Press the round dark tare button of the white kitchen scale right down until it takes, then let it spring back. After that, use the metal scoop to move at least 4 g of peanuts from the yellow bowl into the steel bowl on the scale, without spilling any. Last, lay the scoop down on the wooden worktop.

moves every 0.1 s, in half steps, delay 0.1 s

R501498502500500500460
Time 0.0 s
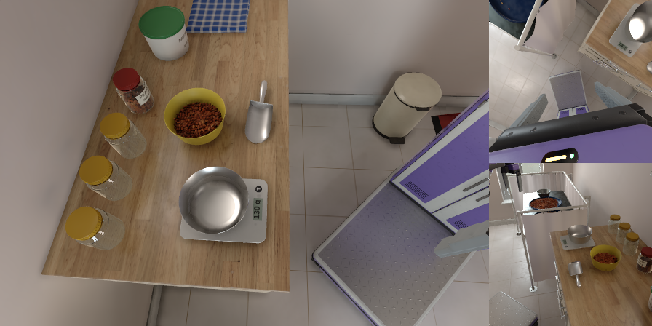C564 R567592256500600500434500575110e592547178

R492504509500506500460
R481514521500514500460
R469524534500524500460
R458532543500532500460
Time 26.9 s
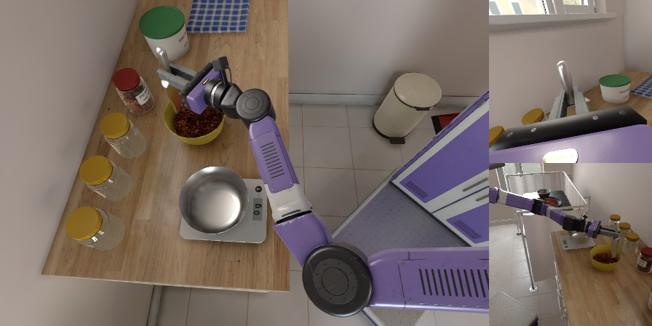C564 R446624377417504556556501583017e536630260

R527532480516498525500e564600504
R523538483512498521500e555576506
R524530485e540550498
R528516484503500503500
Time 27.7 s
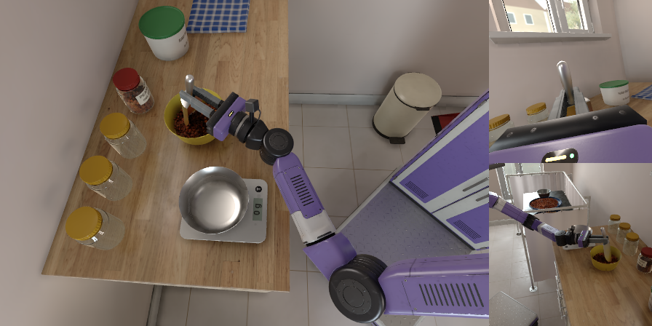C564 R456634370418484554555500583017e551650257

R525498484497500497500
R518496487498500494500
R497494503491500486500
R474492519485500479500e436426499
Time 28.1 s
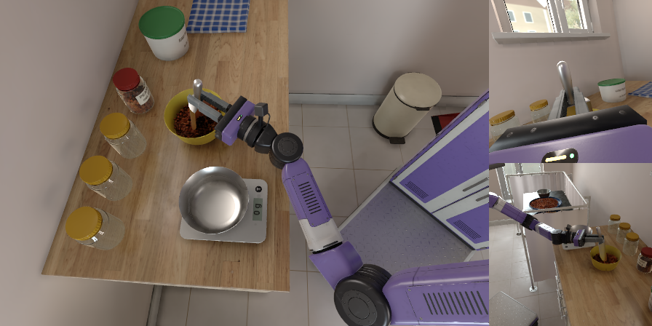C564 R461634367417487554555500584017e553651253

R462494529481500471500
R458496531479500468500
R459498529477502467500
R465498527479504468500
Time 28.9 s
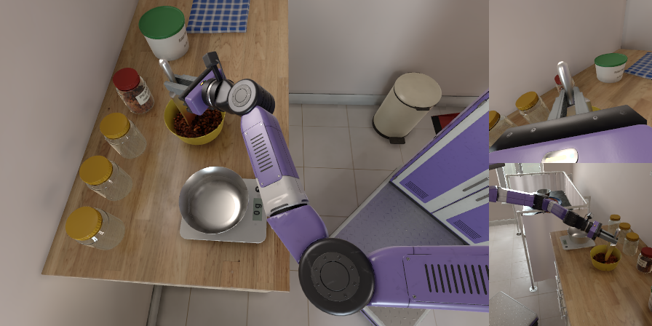C564 R445635378425538554558501581017e529610263

R491500523478514471500
R501498520480518473500
R511498517481522477500
R523496518482526481500
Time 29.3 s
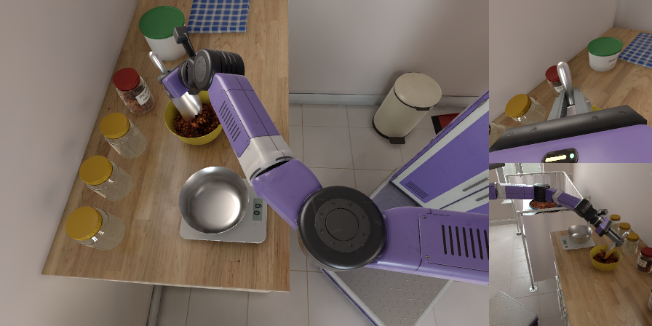C564 R442635384443563553568501573017e527591278

R525498521481528487500
R526500525482530491500
R530500527483532499500
R535498526484532506500
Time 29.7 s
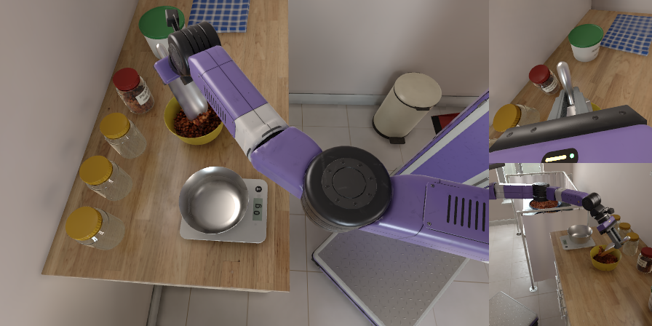C564 R446636389460574553581502559017e529588287

R538498523485532510500
R541498520486532512500
R541498515485534510500
R543500514485534510500
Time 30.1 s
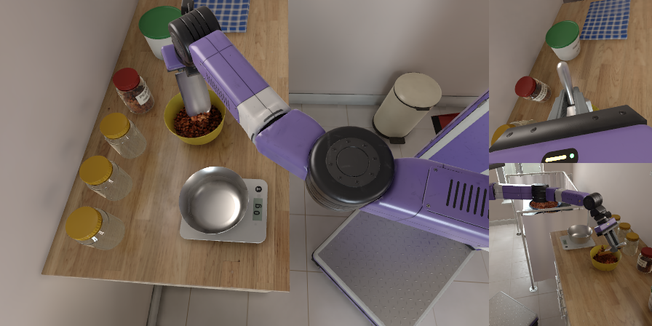C564 R455637394469579553593514533017e531588293

R542502512486534509500
R542504509485534507500
R541506505485534507500
R541506502485532507500
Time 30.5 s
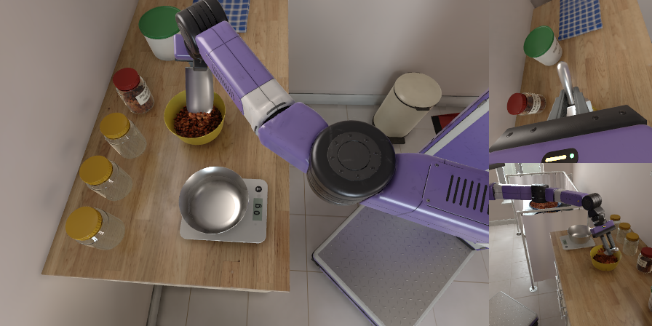C564 R463638397478583551597523505017e532587295

R541508499482532507500e505488512
R540508498482532507500e506486513
R537508495482532507500
R536506493480532507500
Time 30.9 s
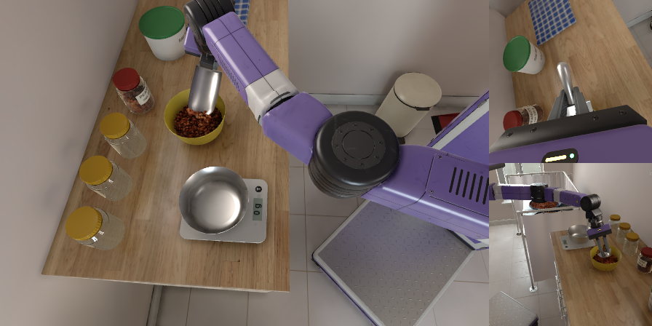C564 R471641397484587546595527482017e532586297

R533508493478530508500
R530508493478528508500
R526508491477526509500
R525508489476526512500
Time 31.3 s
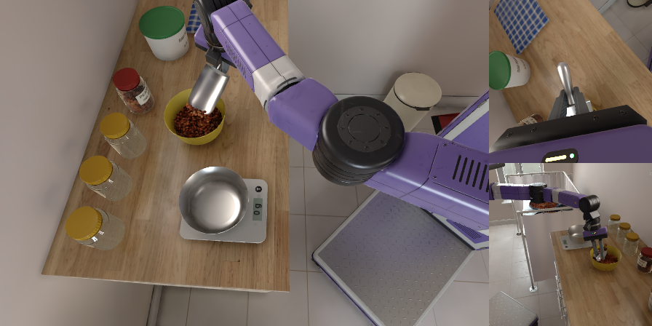C564 R478643396489594534584527453017e535584304

R522506486476528512500
R521506485476528512500
R520506483478526514500
R520506480478526514500
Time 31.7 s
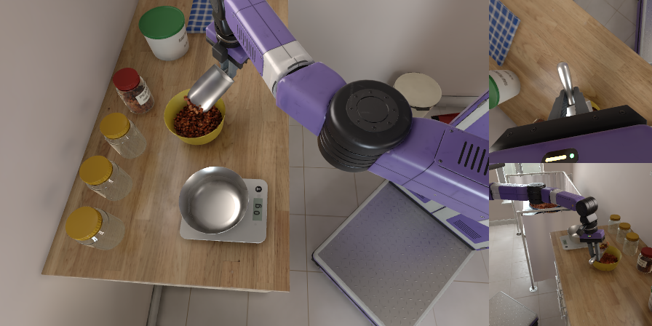C564 R482645393486597521572524435017e537583307

R518504477475526511500
R515504477474526509500
R512502477474526509500e512486524
R508500475472524508500
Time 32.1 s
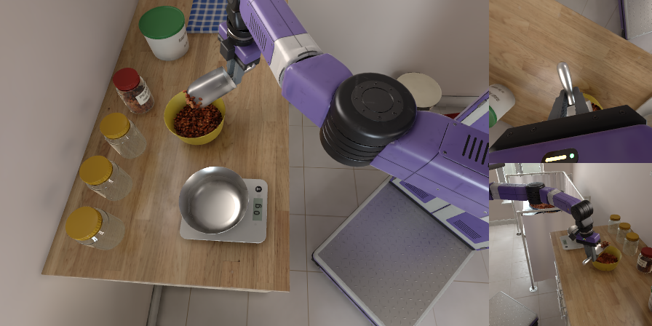C564 R486647389481598506555516418017e538582309

R508498478474520506500
R508500475477516507500
R512498456485510504500
R515496443
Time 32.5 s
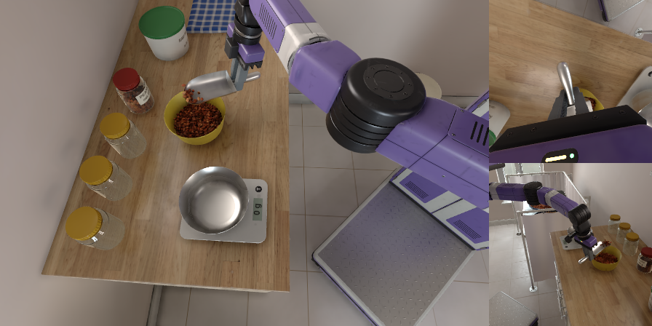C564 R487648384476597491540502409017e541580313

R502496487
R493496535
R503496510
R512496464
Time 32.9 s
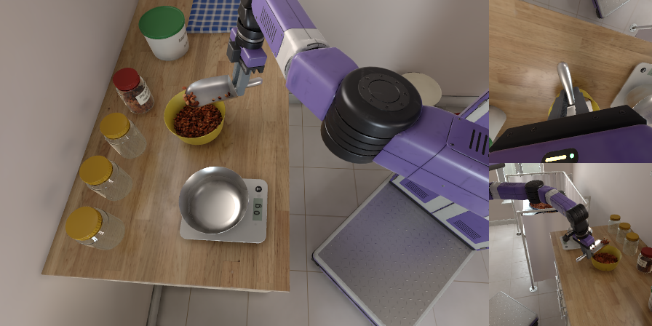C564 R488648382476596489539499408017e539580310

R501496489e492494481
R492496541e536502558
R495496544
hold
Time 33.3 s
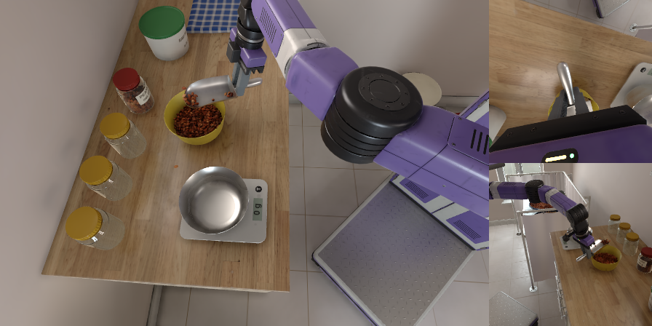C564 R487648382476596489539500408017e540579312

hold
hold
R501496502
hold
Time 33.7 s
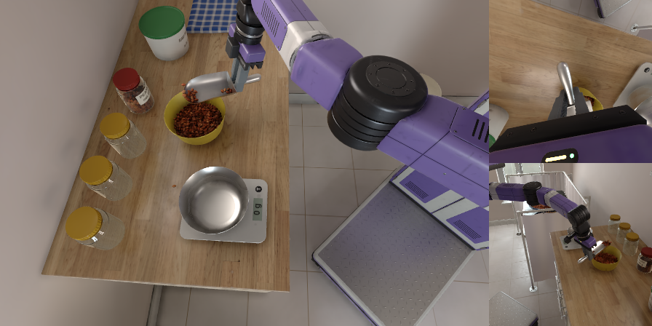C564 R487648384475596489539500408017e542580314

hold
R502496499501500502500
hold
hold
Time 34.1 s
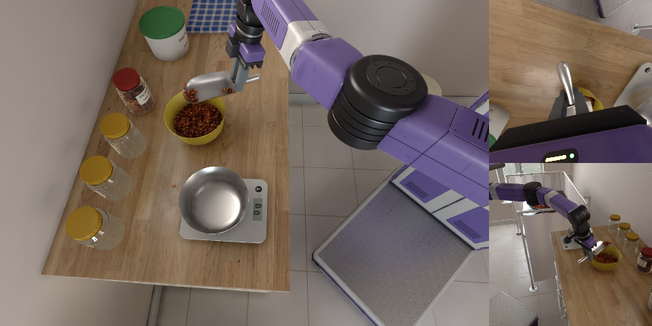C564 R487648384475596490539500408017e541580314

R505496493
R506494485498496501500
R506492474500492500500
R511492467500490500500
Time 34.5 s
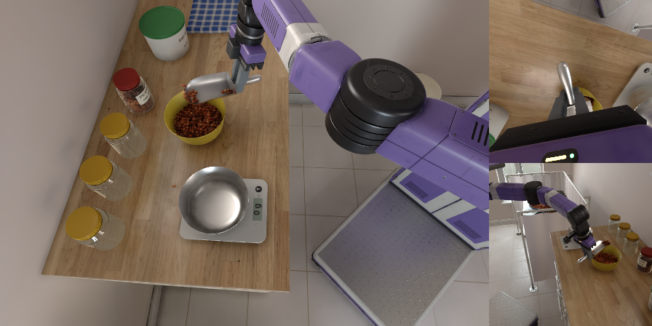C564 R487648382474596489540500408017e540579312

R510492460500488500500
R512492458500488500500
R512492456499488498500
R514492454499488498500
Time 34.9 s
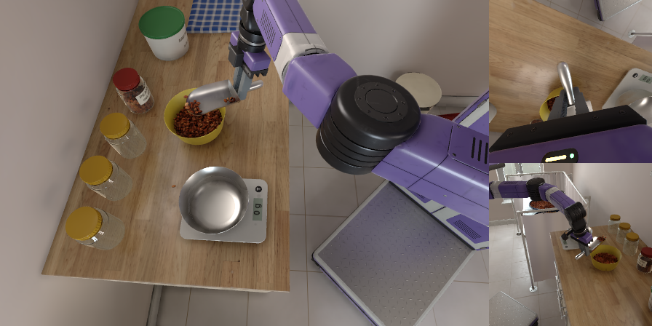C564 R489647375475596488548501412017e535578303

R512492453500486500500
R513492450500484500500e483490455
R513492447499484498500e486488452
R510494444500484500500e486486452
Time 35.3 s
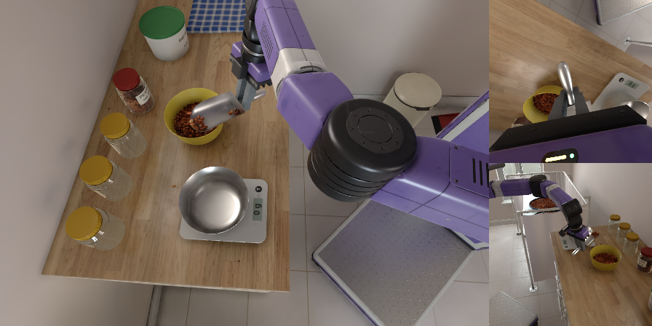C564 R492646364477596485557501418017e531576293

R509494443500482500500
R511492441499480498500
R508494438499478498500
R504496436500474500500
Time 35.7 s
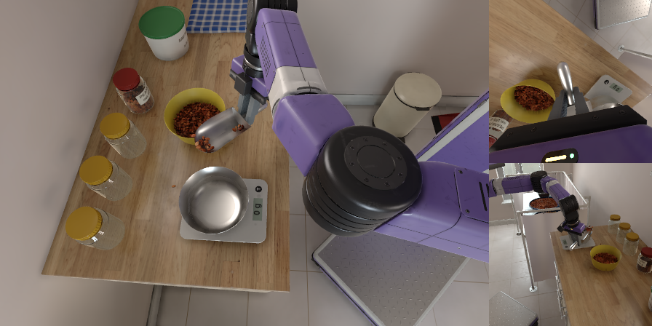C564 R494645350480596482569501428017e528574279

R497494447500470500500
R489494462500468497500
R486488480508470494500
R486480496519476489500e496502474
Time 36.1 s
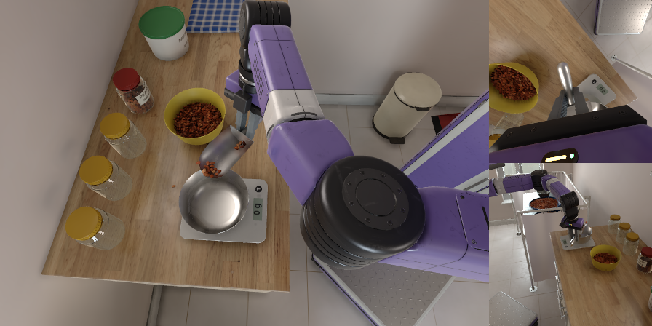C564 R492645340486597479584500445017e526575273

R488476502527484485500e496502461
R490474501530488485500e495508454
R490474498532488486500e496512446
R489474496532490486500
